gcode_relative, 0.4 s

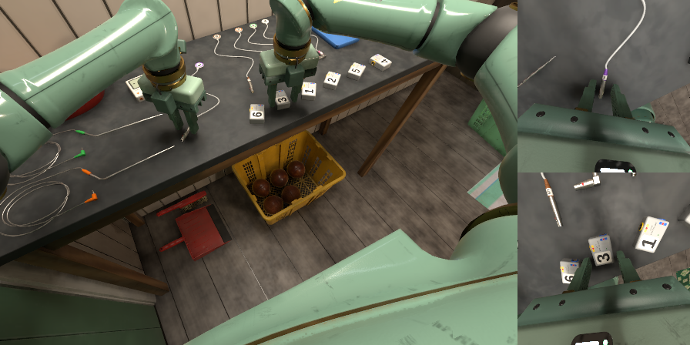R 545 -279 27, 8 -1 -100, -15 -99 0, 46. L 566 -45 23, -1 0 -100, -70 -72 0, 28. Camera 163 -30 425, 47 -23 -85, -43 -90 0

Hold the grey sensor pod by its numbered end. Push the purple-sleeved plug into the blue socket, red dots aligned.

T1 G91 G1 X0.3 Y-0.5 Z-9.3
T2 G91 G1 X0.4 Y-0.4 Z-10.9
